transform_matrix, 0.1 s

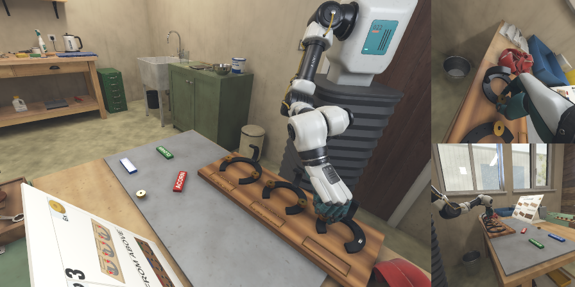R 552 -261 52, 0 0 -100, 83 55 0, 6, tips 16 34 124, 15 66 126, 7 44 64, -10 41 57, -22 41 52. Base. Camera 928 -526 447, -87 -3 -50, -7 100 5
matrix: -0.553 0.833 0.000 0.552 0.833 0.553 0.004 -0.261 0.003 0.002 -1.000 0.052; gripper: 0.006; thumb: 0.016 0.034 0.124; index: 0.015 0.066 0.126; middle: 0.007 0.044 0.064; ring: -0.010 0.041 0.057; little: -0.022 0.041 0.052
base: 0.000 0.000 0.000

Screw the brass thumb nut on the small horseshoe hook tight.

matrix: -0.540 0.842 -0.004 0.541 0.842 0.540 -0.002 -0.280 0.001 -0.005 -1.000 0.052; gripper: 0.000; thumb: 0.016 0.051 0.117; index: 0.018 0.043 0.117; middle: 0.007 0.044 0.063; little: -0.021 0.041 0.052
